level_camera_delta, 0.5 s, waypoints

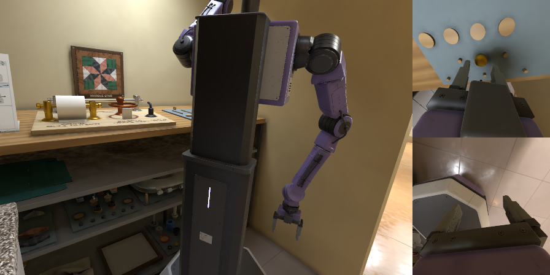R 414 662 841, 0 100 0, 90 0 -43, 94. L 56 155 1284, 0 100 -1, 94 0 34, 50. Base. Camera 1082, 2 27 96, 100 -7 0

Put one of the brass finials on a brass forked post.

R500500500 L502553494501501501500 B500500500
